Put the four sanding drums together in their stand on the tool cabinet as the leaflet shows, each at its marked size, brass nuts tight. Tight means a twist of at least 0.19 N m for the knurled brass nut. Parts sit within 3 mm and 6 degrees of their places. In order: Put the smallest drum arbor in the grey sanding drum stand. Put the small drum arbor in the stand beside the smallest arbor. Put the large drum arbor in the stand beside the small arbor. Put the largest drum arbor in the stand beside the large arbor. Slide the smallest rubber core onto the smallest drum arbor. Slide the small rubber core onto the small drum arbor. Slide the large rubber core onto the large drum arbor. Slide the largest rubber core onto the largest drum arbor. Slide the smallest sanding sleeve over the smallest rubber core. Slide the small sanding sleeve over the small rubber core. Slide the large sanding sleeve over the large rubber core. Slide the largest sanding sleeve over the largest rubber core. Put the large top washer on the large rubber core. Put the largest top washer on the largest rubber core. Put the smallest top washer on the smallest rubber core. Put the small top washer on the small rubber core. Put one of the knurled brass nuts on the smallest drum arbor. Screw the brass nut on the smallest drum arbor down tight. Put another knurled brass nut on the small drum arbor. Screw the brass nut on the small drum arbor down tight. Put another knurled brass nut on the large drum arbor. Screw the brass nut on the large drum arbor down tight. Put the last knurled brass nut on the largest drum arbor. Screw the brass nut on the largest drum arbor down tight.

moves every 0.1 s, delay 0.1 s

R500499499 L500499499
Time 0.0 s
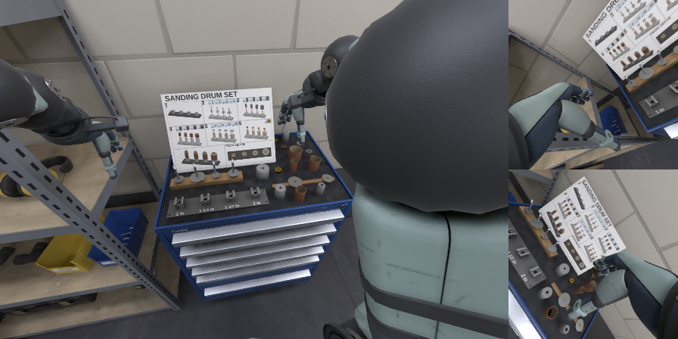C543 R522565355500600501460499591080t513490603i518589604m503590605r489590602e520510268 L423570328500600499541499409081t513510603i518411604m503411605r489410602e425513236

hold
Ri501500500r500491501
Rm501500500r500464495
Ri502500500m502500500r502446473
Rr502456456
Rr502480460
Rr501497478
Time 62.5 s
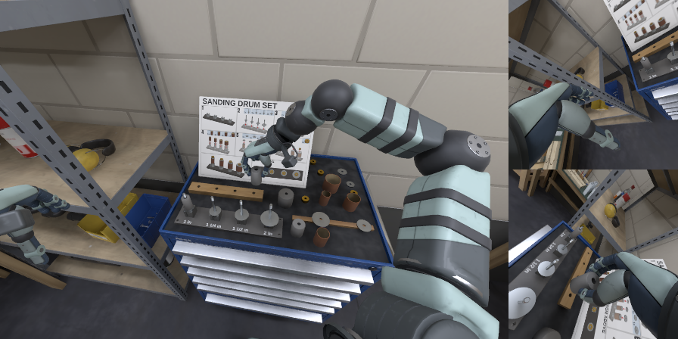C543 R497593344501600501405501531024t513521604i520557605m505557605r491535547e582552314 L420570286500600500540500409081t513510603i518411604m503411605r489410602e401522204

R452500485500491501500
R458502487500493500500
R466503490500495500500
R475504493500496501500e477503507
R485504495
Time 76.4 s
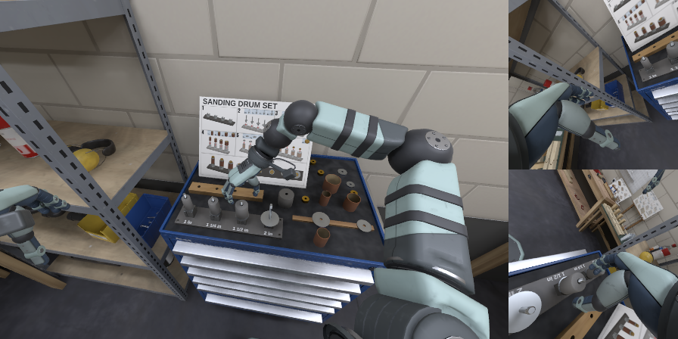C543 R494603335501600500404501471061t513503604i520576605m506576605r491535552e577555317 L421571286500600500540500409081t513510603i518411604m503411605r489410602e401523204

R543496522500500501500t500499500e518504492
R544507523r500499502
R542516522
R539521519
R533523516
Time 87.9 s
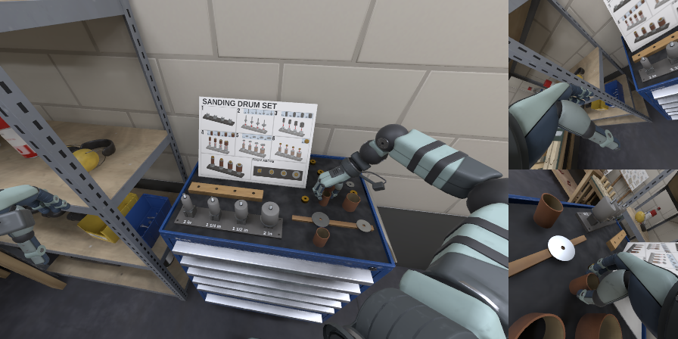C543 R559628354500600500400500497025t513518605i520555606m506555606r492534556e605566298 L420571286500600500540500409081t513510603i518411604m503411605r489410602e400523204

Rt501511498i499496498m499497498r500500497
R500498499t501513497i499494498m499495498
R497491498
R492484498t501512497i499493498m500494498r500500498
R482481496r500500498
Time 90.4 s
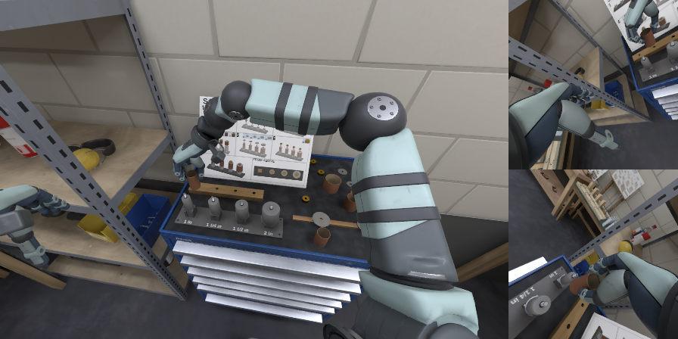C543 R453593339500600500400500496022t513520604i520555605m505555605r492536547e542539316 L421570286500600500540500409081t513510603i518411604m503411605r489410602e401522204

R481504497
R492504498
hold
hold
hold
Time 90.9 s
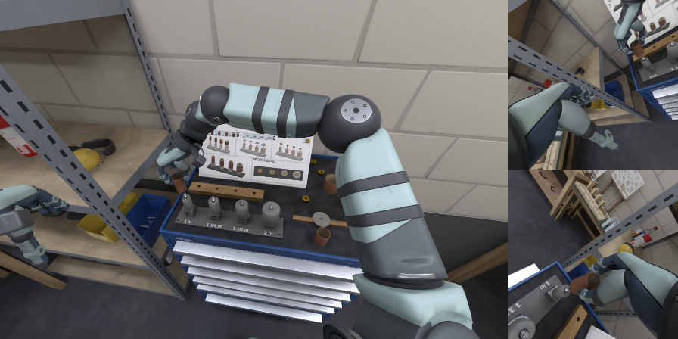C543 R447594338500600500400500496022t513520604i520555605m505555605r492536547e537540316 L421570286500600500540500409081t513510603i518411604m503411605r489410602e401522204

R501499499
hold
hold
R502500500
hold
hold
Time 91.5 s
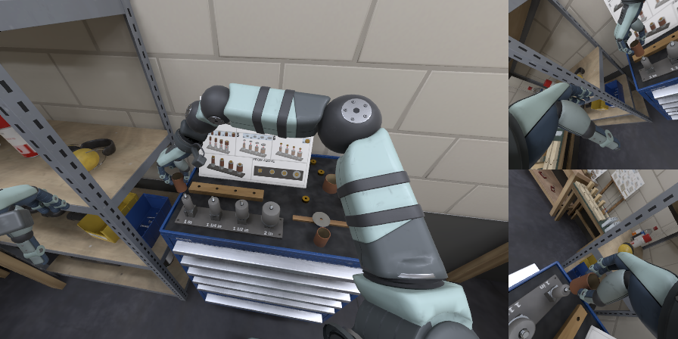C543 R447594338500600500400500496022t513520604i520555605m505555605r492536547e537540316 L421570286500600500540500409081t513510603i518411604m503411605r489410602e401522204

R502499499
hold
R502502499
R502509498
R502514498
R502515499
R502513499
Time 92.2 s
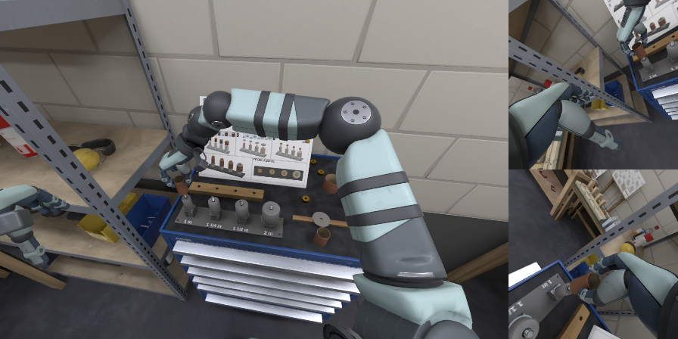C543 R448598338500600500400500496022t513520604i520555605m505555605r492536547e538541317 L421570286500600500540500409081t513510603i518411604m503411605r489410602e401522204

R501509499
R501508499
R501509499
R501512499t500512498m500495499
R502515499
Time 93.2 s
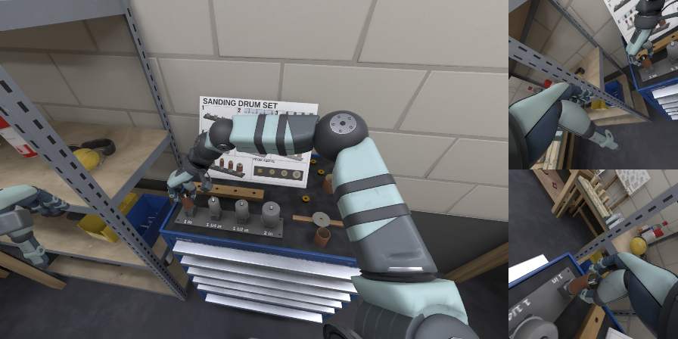C543 R448615338500600500400500496023t512520605i520555605m505556606r492536547e538551321 L421570286500600500540500409081t513510603i518411604m503411605r489410602e401522204

R502503499
hold
hold
hold
R501500499
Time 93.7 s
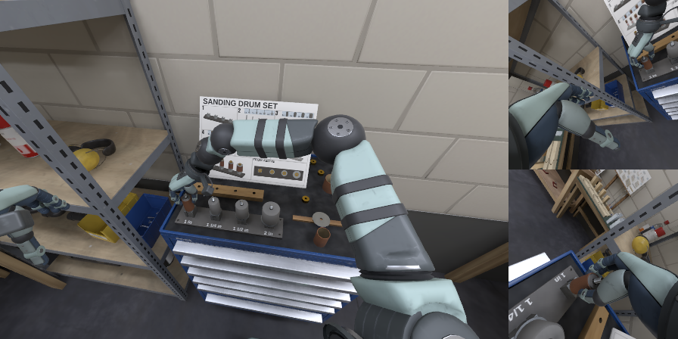C543 R448616338500600500400500496022t512520605i520555605m505556606r492536547e538551322 L421571286500600500540500409081t513510603i518411604m503411605r489410602e401523204

Rt501509498i499495499m500496498
R501499499t500503500i500498500m500498500
Rt500499500i500501500m500501500
hold
R501499499t500499500i500501500m500501500
Ri500501500m500501500
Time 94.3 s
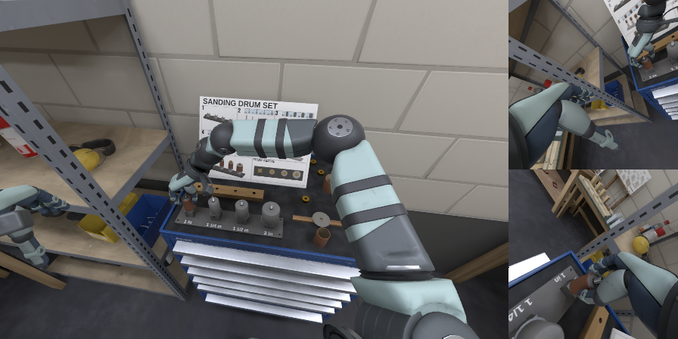C543 R448616338500600500400500496026t512518605i520557606m505557606r492536547e538551322 L421571286500600500540500409081t513510603i518411604m503411605r489410602e401522204

R502497499t500497500i500503500m500503500
R502490499t501494500i500507500m500508500r500499502
R502481499t501492500i500509500m500510500r500499504
R506473499t501492500i500510500m500509500r500499504
R513468497t500496500r500499505
R528470493r500499505
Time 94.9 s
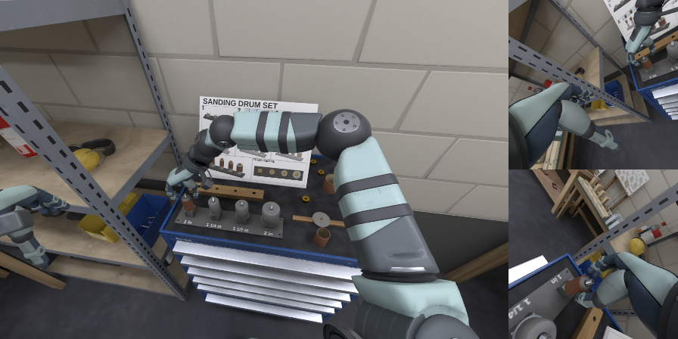C544 R449609338500600500400500496043t512511605i520566606m505567606r492535550e539547320 L421571286500600500540500409081t513510603i518411604m503411605r489410602e401522204

R542477490
R549485489
R552490489r500500501e548500493
R552495488e548506492
R552498488
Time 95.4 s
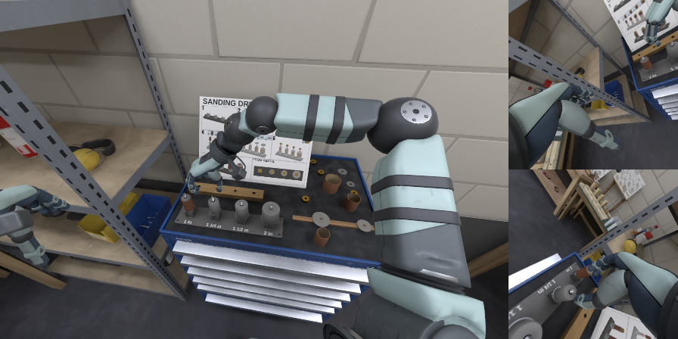C543 R473598333499600501400499497048t512509605i520570606m505569606r492534555e567542316 L420570286500600500540500409081t513510603i518411604m503411605r489410602e401523204

R552500488
R552502487
R551504487
R551506488
R551508488
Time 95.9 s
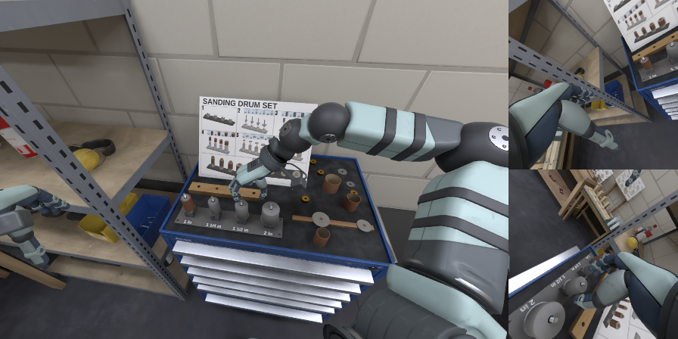C543 R499599328499600501400499497048t512509605i520570606m505569606r492534555e588548308 L420571286500600500540500409081t513510603i518411604m503411605r489410602e401523204

R551508488
R550510488
R550512488
R549515488
R546517489
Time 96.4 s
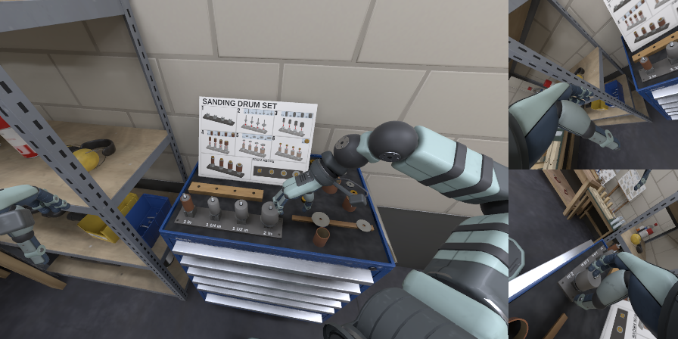C543 R527604322499600500400499497048t512509605i520570606m505569606r492534555e608566293 L420571286500600500540500409081t513510603i518411604m503411605r489410602e400523204

R540519490
R532520492e509526482
R521519495e507512484
R512517496
R505510498
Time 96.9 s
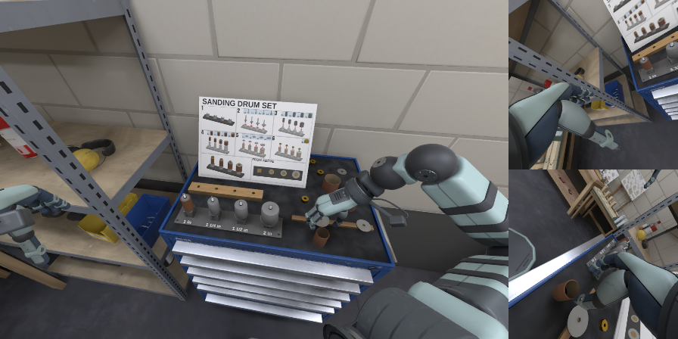C543 R547616318499600500400499496048t512509605i520570606m505569606r492534555e616585280 L420571287500600500540500409081t513510603i518411604m503411605r489410602e400523205

R501503499500500499500
hold
hold
R500499498
R500500498
R499506499
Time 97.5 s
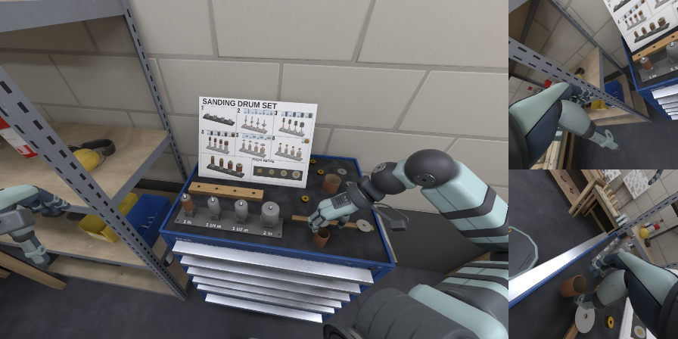C543 R548618318500600500400500496048t512509605i520570606m505569606r492534555e616585280 L420571287500600500540500409081t513510603i518411604m503411605r489410602e400523205

R498513499e502498496
R499517499
R500517499
R500514499
R500509499
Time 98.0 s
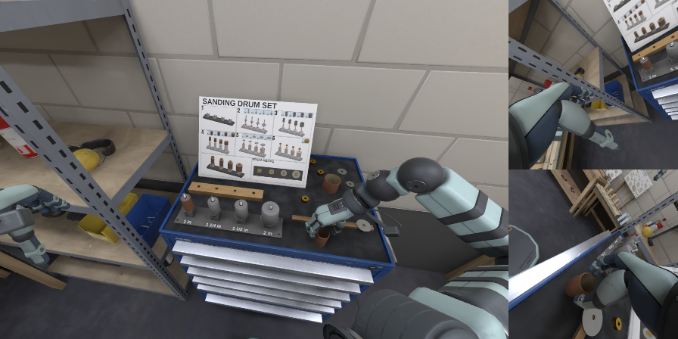C543 R547625318500600500400500496048t512509605i520570606m505569606r492534555e617585278 L420570287500600500540500409081t513510603i518411604m503411605r489410602e400523205

R500505499
hold
hold
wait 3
R499499498
hold
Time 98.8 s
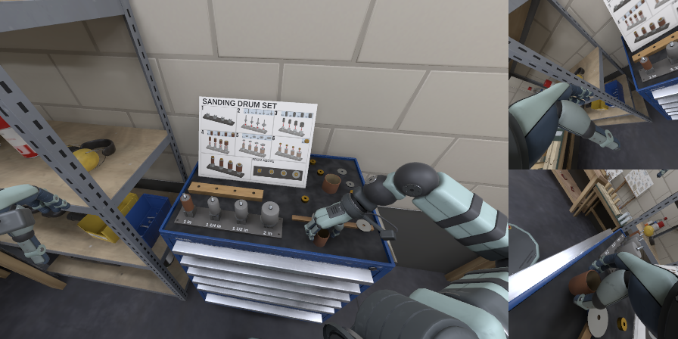C543 R547628318500600500400500496048t512509605i520570606m505569606r492534555e617586278 L420570287500600500540500409081t513510603i518411604m503411605r489410602e400522205

R499499499
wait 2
Rt500501500i500499500m500497500
Rt500504500i500496500m500494500
hold
Rt500504500i500495500m500494500
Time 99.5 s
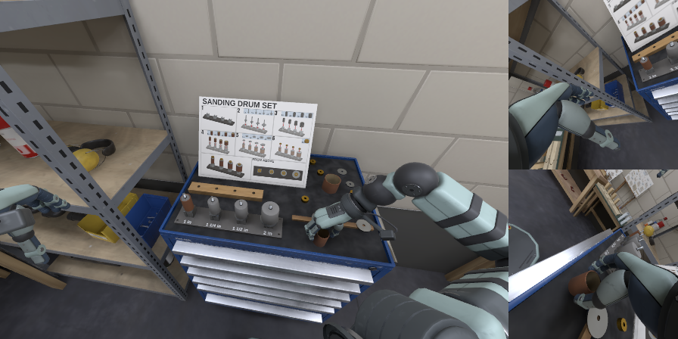C543 R547628318500600500400500496041t512512605i520567606m505565606r492534555e617586278 L420570287500600500540500409081t513510603i518411604m503411605r489410602e400523205

Rt500504500i500495500m500494500
Rt500504500i500494500m500494500
Rt500505500i500494500m500493500
Rt500500499i500494499m500498499
Ri500494500
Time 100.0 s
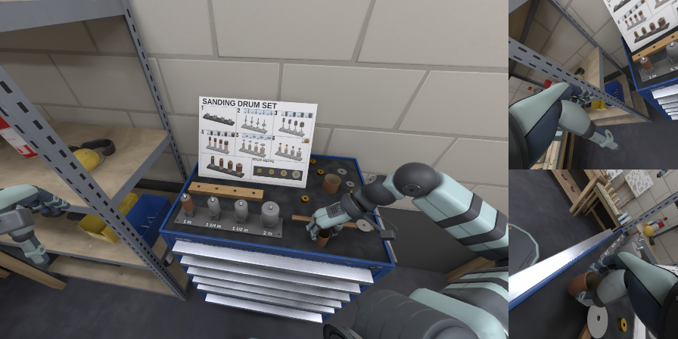C543 R547628318500600500400500496032t512514605i520559606m505558606r492534555e617586278 L420570287500600500540500409081t513510603i518411604m503411605r489410602e400522205

Rt500503500i500499500m500497499
Rt501509499i500499500m500495499r500500499
Rt501513499i499498499m500494499r500500497
R500498498t501511498i499496499m500494498
R499492498m500493498
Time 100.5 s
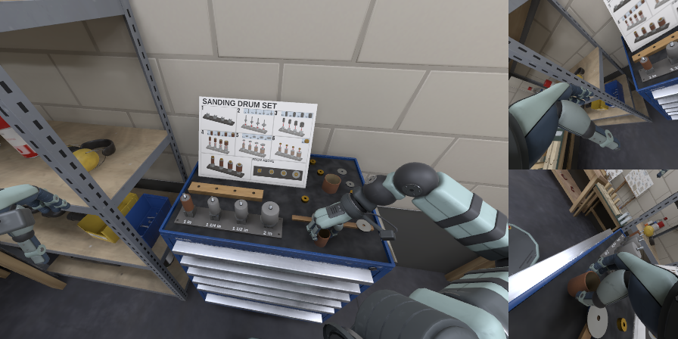C543 R547628318500600500400500496030t513516605i520558605m506558606r492534553e617586278 L420570287500600500540500409081t513510603i518411604m503411605r489410602e400523205

R498484499r500500498
R495475500t500510499i500495499r500500498
R491469501r500500498
R482466504r500500498
R474465506t500512498i499496499r500500498
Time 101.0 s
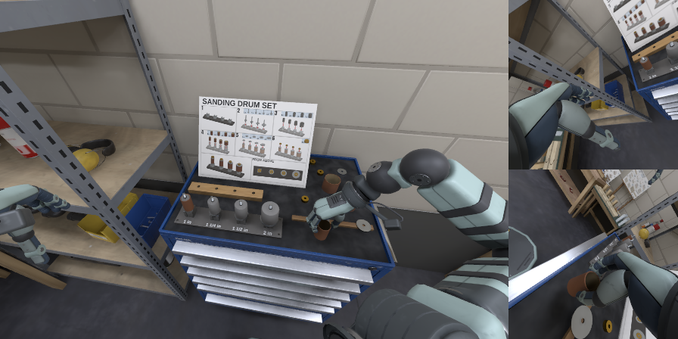C543 R542614319500600500400500496029t513515605i520557605m506557606r492534550e614580284 L420570287500600500540500409081t513510603i518411604m503411605r489410602e400522205

R466467507r500501498
R461470508t501512498r500501498
R458474508m499493497
R457478509t501513498i499495499r500501499
R456481509t501513497m499492497r500501499
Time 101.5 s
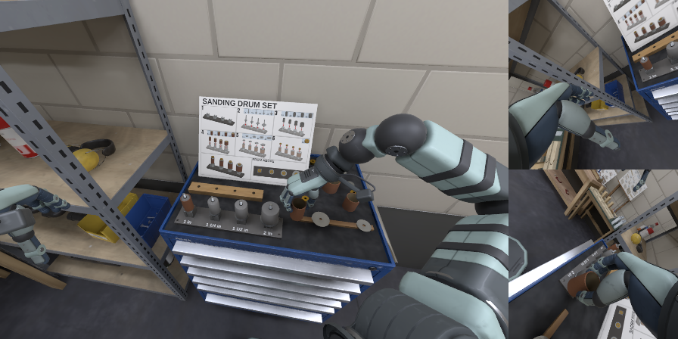C543 R524600323500600500400500496029t513515605i520557605m505557606r492535548e607565296 L420571287500600500540500409081t513510603i518411604m503411605r489410602e401522204

R455484510
R453486510r500501499
R453488510
R453490510e460483521
R453492510e458487520
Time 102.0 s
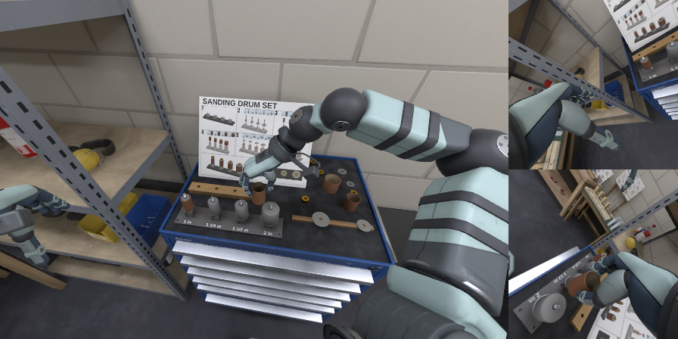C543 R496591329501600500400501496029t513516604i520558605m505557605r492536547e584548311 L420570286500600500540500409081t513510603i518411604m503411605r489410602e401522204

R453494510
R455497509
R460501508
R467504507
R477507505
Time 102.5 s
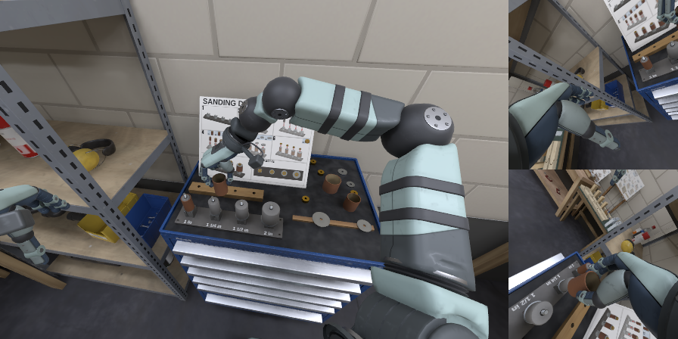C543 R474591334500600500400500496029t513516604i520558605m505557605r492536547e565543317 L420571286500600500540500409081t513510603i518411604m503411605r489410602e401522204

R486509502t499513498
R494506500
hold
hold
R501499499
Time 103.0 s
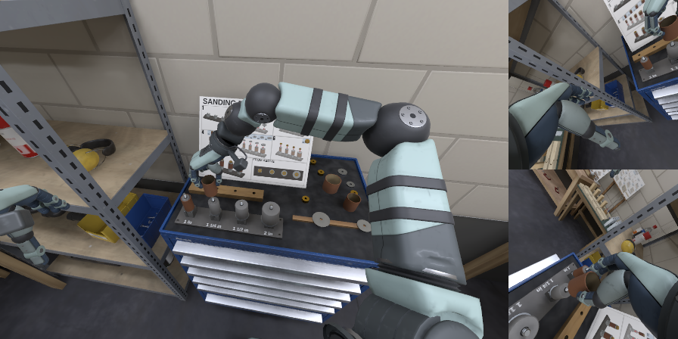C543 R468594335500600500400500496029t512516605i520557605m505557605r492536547e558544318 L420570286500600500540500409081t513510603i518411604m503411605r489410602e401522204

hold
hold
R501500500
hold
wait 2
R501506498
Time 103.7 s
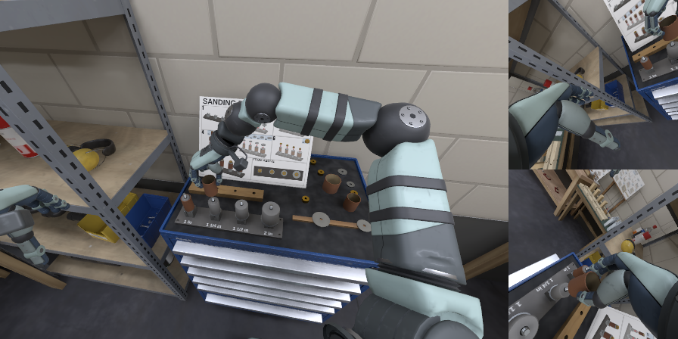C543 R468594335500600500400500496029t512516605i520557605m505557605r492536547e558544318 L420571286500600500540500409081t513510603i518411604m503411605r489410602e401522204

R501513498
R501516499499500501500
R501515499
R501512499
R501509499
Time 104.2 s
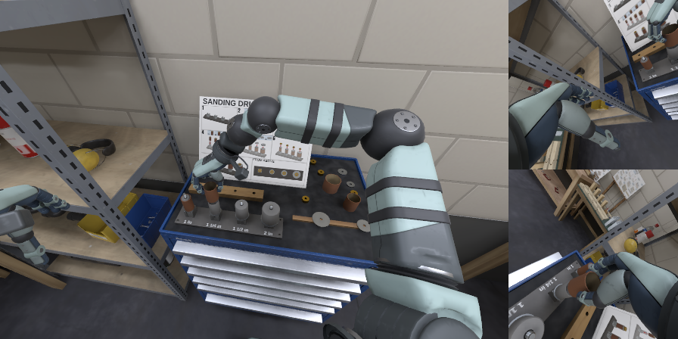C544 R468601335499600499400499497029t512516605i520557605m505557605r492536547e559548320 L420571286500600500540500409081t513510603i518411604m503411605r489410602e401522204

R501509498
R501510498e499509504
R500513499
R501517500
R501520499t502513498
